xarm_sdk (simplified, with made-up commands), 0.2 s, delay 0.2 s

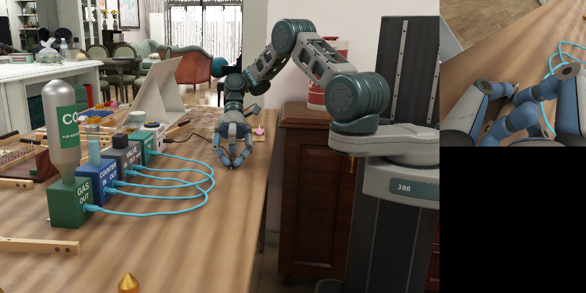R 126 -463 19, 67 22 -71, 31 -95 0, 7, tips 0 -13 158, 21 0 125, 0 13 156, 24 0 98. Base. Camera 1103 -115 380, -89 -35 -29, -37 93 0
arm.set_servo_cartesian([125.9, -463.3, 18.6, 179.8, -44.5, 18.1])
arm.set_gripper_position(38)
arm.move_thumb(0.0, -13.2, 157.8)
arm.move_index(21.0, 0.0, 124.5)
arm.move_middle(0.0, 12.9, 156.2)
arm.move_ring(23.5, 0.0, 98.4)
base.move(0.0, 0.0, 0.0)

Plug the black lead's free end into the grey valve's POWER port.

arm.set_servo_cartesian([165.4, -409.7, 18.4, 180.3, -44.6, 26.0])
arm.set_gripper_position(0)
arm.move_thumb(0.0, -11.4, 157.0)
arm.move_index(21.2, 0.0, 124.8)
arm.move_middle(0.0, 9.7, 154.7)
arm.move_ring(23.7, 0.0, 97.9)
